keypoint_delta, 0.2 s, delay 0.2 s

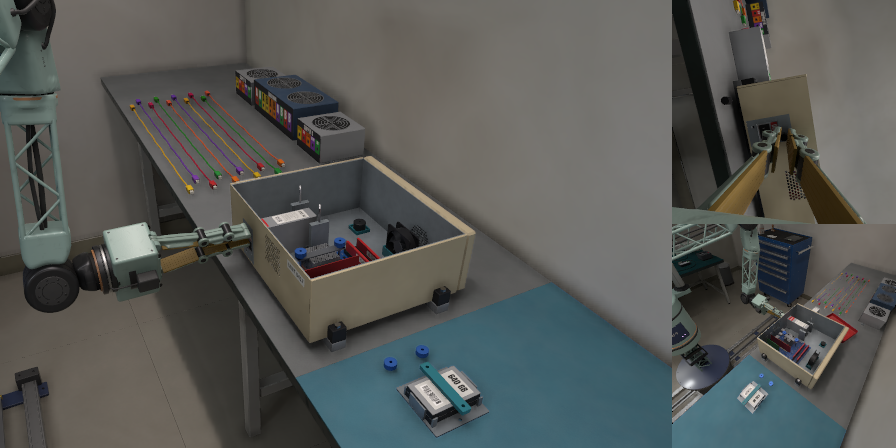R -168 620 954, 87 0 49, 15 -95 -27, 12. Base. Camera 1512, 2 52 85, 100 -5 0

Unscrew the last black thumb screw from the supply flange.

R500500500509495483491505517 B500500500
